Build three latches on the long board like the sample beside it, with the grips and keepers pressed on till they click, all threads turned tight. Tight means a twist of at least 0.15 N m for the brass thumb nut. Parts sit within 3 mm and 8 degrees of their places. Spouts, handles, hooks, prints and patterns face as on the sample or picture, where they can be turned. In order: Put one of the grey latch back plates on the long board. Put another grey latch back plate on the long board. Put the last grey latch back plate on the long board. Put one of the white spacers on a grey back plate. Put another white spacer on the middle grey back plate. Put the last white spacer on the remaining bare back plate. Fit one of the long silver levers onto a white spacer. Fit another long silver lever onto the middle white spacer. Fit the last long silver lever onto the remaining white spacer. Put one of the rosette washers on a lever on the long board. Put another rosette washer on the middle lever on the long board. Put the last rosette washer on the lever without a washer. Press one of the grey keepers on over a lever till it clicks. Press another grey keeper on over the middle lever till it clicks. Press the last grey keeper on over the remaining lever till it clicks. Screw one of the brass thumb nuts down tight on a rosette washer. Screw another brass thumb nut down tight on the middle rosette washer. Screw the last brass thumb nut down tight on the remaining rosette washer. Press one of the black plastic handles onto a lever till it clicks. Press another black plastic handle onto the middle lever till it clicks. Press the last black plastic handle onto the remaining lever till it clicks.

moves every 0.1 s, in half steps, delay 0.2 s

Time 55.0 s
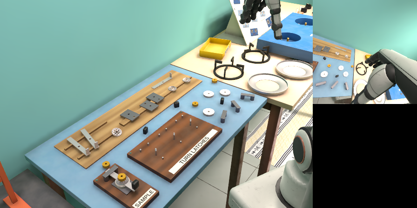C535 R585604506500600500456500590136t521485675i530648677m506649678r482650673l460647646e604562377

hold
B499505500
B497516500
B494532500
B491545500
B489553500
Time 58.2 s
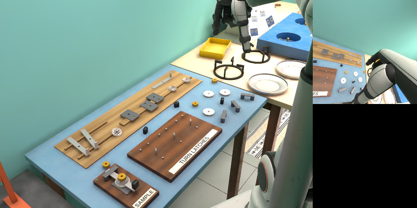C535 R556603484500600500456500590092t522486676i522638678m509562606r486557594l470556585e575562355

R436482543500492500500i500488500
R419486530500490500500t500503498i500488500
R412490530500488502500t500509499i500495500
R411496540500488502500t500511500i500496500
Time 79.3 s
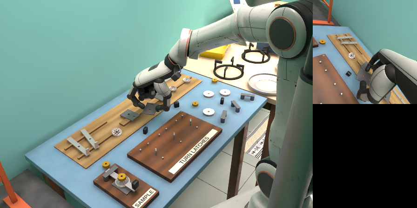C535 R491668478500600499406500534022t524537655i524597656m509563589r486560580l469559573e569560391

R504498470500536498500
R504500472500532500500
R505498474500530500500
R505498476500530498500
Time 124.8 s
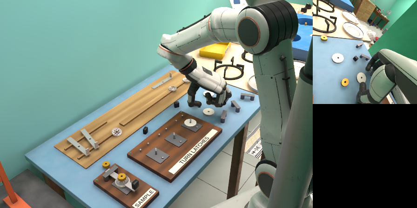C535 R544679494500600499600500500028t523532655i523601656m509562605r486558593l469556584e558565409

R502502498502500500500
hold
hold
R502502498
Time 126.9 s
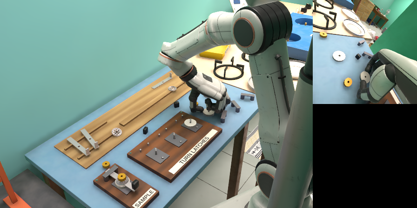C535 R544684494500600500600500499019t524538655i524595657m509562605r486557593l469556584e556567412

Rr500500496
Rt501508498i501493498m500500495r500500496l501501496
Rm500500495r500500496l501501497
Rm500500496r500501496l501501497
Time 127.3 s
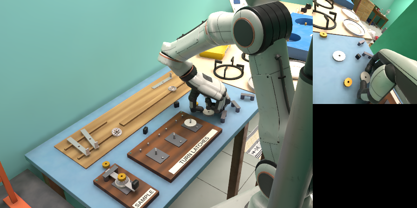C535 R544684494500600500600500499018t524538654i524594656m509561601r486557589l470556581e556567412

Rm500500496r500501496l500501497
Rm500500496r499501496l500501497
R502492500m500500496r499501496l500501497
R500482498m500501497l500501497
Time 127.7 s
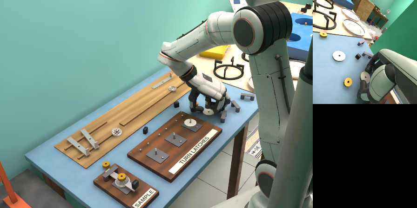C535 R544684494500600500600500499018t524538654i524594656m509561595r486558584l470558576e556567412

R496460493500498500500
R488442482500494500500m500502498r500502499
R471436463500488500500
R452442443500484500500
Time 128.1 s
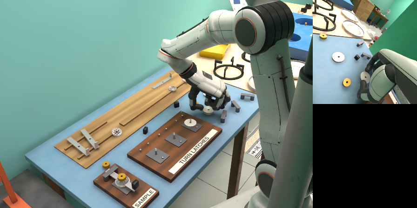C535 R544680493500600500600500500019t524538655i524595656m509562591r486558581l469559573e557566410

R441458429500484500500r499502499
R435474422498484500500
R435490420498482500500
R435498422498482500500
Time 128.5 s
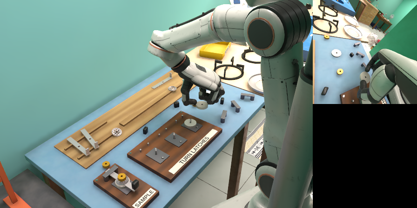C535 R535668483500600501599500510019t524538655i524595656m509564589r486560580l469559572e561562399

R435502420498482500500
R435506422498482500500
R444510433498484500500
R455514445497488503500
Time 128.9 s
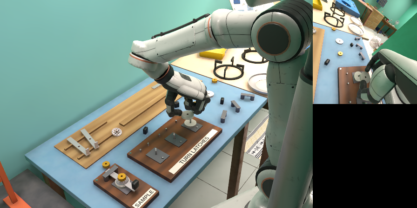C535 R520667466501600501597499523019t524538655i524595656m509564589r485561580l469559572e561561392

R472516465497492503500
R486516483
R496510493
hold
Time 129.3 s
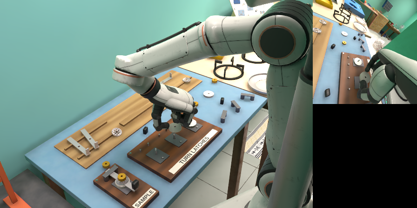C535 R510669454501600501595499532019t524538655i524595656m509564589r485561580l469559572e560561389

hold
hold
hold
hold
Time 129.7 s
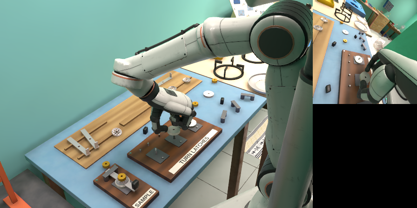C535 R510671453500600500594500533019t524538655i524595656m509564589r485561580l469559572e559561390

R502500502
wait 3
R502500500
R502504500
hold
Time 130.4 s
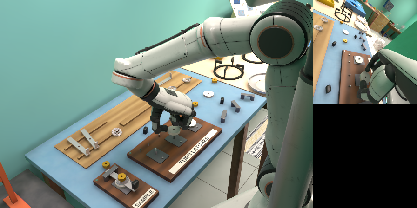C535 R510671453500600500594500533019t524538655i524595656m509564589r485561580l469559572e559561390

R502502500
R502502500
hold
R502502502
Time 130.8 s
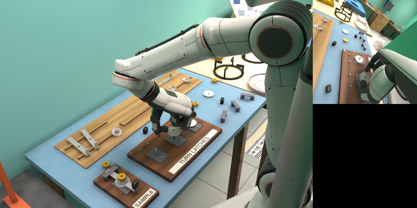C535 R510672453500600500594500533019t524538655i524595656m509564589r485561580l469559572e559561390

R502504502
R502504500
R502504500
R502504500
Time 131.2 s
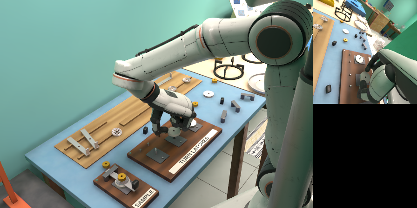C535 R510673453500600500595500533019t524538655i524595656m509564589r485561580l469559572e559561390

R502508500
R502510500
R502510500
R502508500
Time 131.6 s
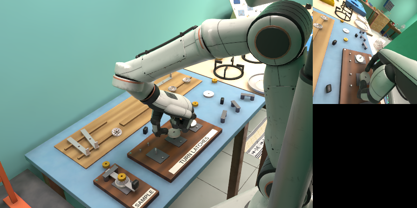C535 R510674453500600500594500533019t524538655i524595656m509564589r485561580l469559572e558561390

R502508500
R502510500
R502510500
R502510500
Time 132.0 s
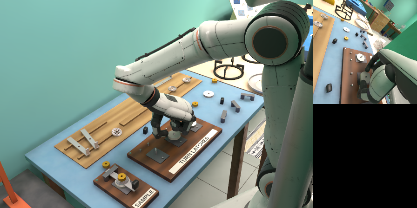C535 R510676453500600500594500533019t524538655i524595656m509564589r485561580l469559572e557561391

R502508502
R502506502
hold
R502498500
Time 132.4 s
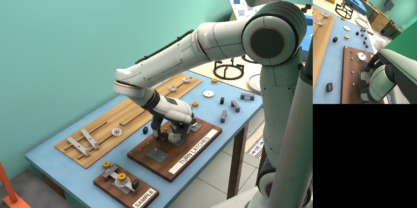C535 R510679453500600500595500533019t524538655i524595656m509564589r485561580l469559572e556562392

hold
hold
hold
hold
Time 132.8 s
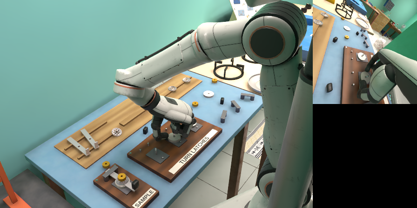C535 R510679453500600500595500533019t524538655i524595656m509564589r485561580l469559572e556561392

hold
Rt501505498i501496499
Rt500501500i500499500
Rt500499500i500501500
Rt500498500i500502500
R500498500t500497500i500503500
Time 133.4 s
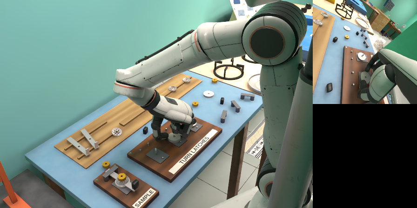C535 R510679453500600500595500533020t524538655i524595656m509564589r485561580l469559572e556561392

Rt499494500i499505500m500499505r500499502l500499502
R502498500m500498510r500500505l501497508
Ri499503500m500498511r500498506l500498505
Rm500500508r501495506l501497505
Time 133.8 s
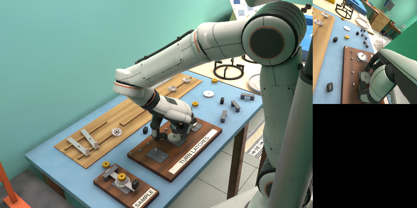C535 R510679453500600500595500533026t524533655i524599656m509563593r485560581l469558574e556562392

Rm500500506r500497506l501498504
Rr500498505
Rl501500503
R502496500r500500503
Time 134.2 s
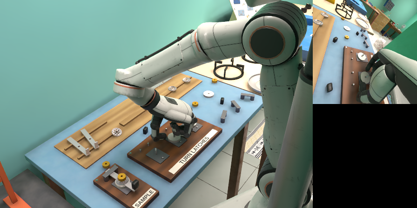C535 R510679453500600500594500533028t523532655i523601656m509562604r486557590l469555581e556561392

R502484500l501501502
R507472511500498500500r500501502
R520460534500496500500m500500501
R534458560500496500500
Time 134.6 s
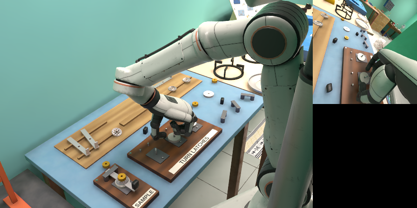C535 R510676453500600500594500533028t523532655i523601656m509561605r486557593l470555584e557561391

R545468580500494500500
R549482591500494500500
R552490593502494500500
R549494591502494500500
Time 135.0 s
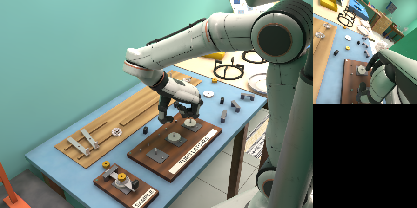C535 R517669467500600499593501537028t523532655i523601656m509561606r486557594l470555584e561561391

R551498591502494500500
R552500593504494499500
R552500593504492499500
R550502593503492497500
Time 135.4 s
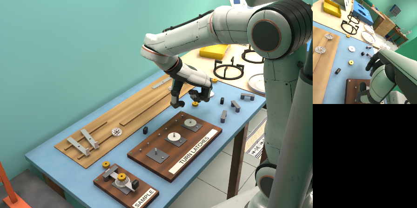C535 R528668487499600498591501541028t523532655i523601656m509561606r486557594l470555584e561561397

R550506595504494499500
R549514590504494499500
R548520588504494499500
R543530581504494499500
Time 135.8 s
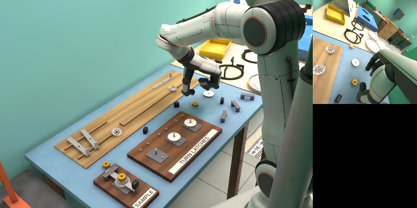C535 R538669508500600499589501546028t523532655i523601656m509561606r486557594l470555584e560564405

R534542562
R523546540504496499500
R510536518
R503522503
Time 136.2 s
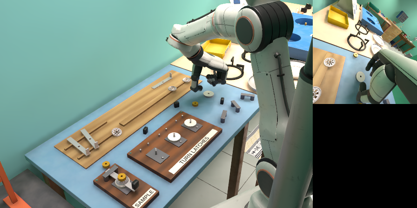C535 R547677523500600498587501549028t523532655i523601656m509561606r486557594l470555584e559568417

R500510498
hold
hold
hold
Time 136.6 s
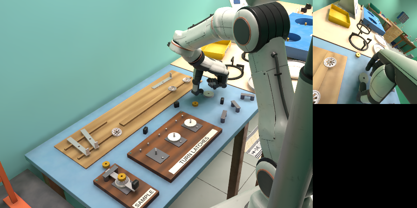C535 R548681525500600500587500550029t523532655i523601656m509561606r486557594l470555584e558570419

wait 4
R502500498
R503504495
R503506495
R503506497500502502500
R502506500
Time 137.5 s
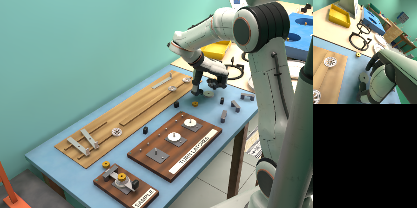C535 R548682525500600500587500550029t523532655i523601656m509561606r486557594l470555584e558570419

R502508498
R500506498
hold
R502500500
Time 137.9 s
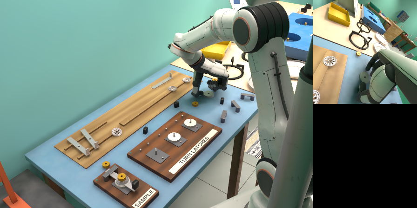C535 R548684525500600500587500549029t523532655i523601656m509561606r486557594l470555584e558570420

Rt501507500i501496500
Rt501508500i501495500
Ri501495500
Rt500503500i500495500
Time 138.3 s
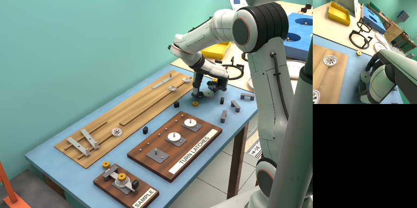C535 R548684525500600500587500549026t523533655i523600656m509561606r486557594l470555584e558570420

Rt500497500i500499500
Rt500500499i500498499m500500499r500500499
Rt500503498i501496498m500500496r500500496l500500497
Rt500507498i501493498m500499495l501500496
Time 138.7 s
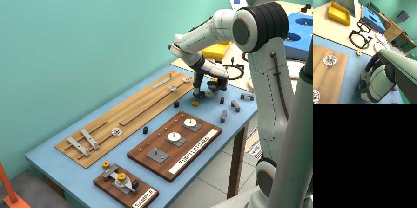C535 R548684525500600500587500549019t524538655i524595657m509561606r486557594l470555584e558570420

Rt500504499i500495499m500500495r500500496l501501496
Rt500503499i500497499m500500495r500500496l501501496
Rm500500495r500500496
Rm500500496r500501496l500501497
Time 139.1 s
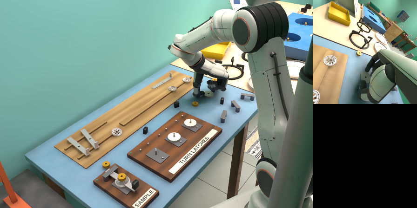C535 R548684525500600500587500549019t524538654i524594656m509561600r486557590l470556581e558570420

Rm500501496r500501497l500501497
R500496498
R500490498m500501498r499502498l500501499
R499476494
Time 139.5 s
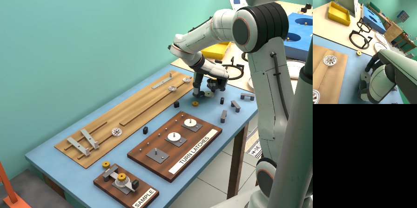C535 R548684525500600500587500549019t524537654i524594656m509562594r486558585l470557576e558570420

R495452485500498500500
R485436471
R469436445
R457450426498498500500t501504499i501496499r500501499l500500499
